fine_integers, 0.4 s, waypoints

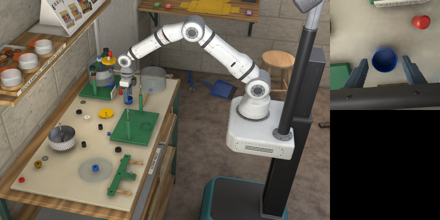R 699 0 52, 1 0 -100, -1 -100 0, 60. Base. Camera 189 1536 1166, 16 -79 -60, -98 -21 1
69922,-7,5236,31367,-152,93,6022,0,0,0

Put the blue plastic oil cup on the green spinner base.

69906,-2,3457,31367,-151,108,6021,-3,0,0
